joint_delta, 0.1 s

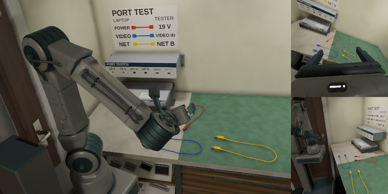R joints 58 -6 -36 131 60 87 26, 226 -270 348, 91 17 -38, 33 -85 41, 110. Torso joints 536. Camera -371 -529 781, 74 45 -49, 47 -88 -9

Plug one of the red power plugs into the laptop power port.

R457547532460437499362500
